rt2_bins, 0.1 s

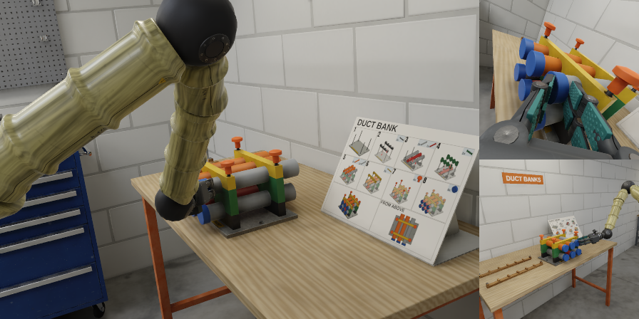R 733 -287 136, 94 28 -21, 32 -94 15, 27. Base. Camera -254 -976 526, 84 48 -25, 47 -88 -10

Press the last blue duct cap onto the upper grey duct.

0 124 130 128 128 128 128 199 128 128 128
